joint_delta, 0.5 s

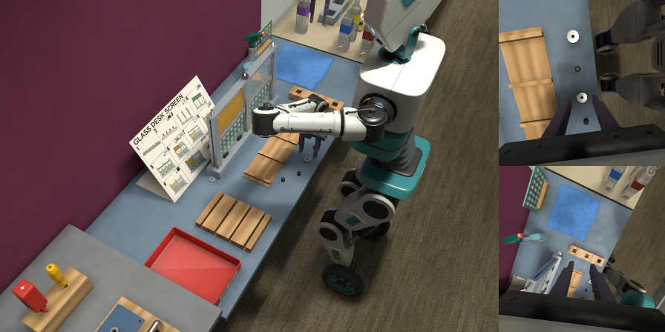R joints 119 53 -93 95 -70 108 -60, 440 -291 1118, 0 0 -100, -97 -25 0, 39. L joints 87 25 -119 126 69 -68 16, 277 87 775, 0 0 -100, -100 0 0, 50. Torso joints 354. Base. Camera -97 1227 2108, 32 -56 -77, -87 -49 -1

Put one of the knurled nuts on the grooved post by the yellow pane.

L454490473461449522499500 B500500500
